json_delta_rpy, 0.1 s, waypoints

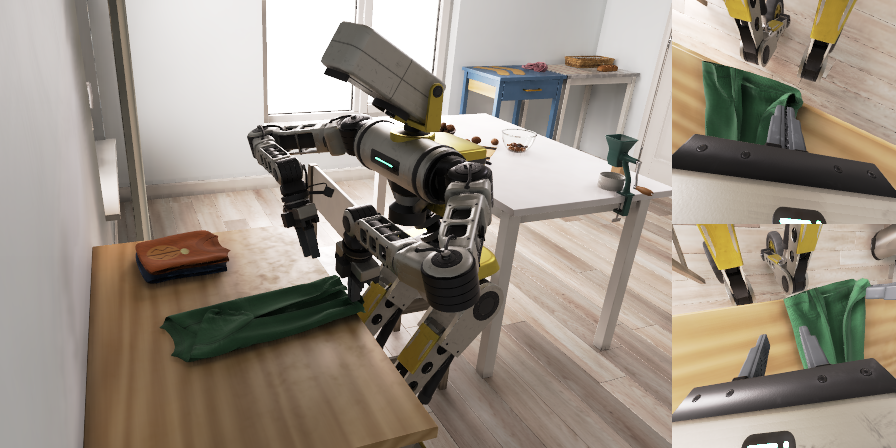R 248 -94 71, -14 37 -92, 4 93 37, 43. L 232 97 51, -10 -22 -97, -3 97 -22, 2. Base. Camera 803 1041 710, -44 -80 -41, -88 47 3

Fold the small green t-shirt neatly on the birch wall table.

{"right": {"position": {"x": 0.2, "y": 0.1, "z": 0.0}, "rotation": {"roll": 0.3, "pitch": -0.4, "yaw": 0.0}}, "left": {"position": {"x": -2.4, "y": -5.7, "z": 0.9}, "rotation": {"roll": 3.1, "pitch": 0.1, "yaw": -0.3}, "grip": 0.00}, "base": {"forward": -0.1, "left": 0.0, "turn_left": 0.0}}
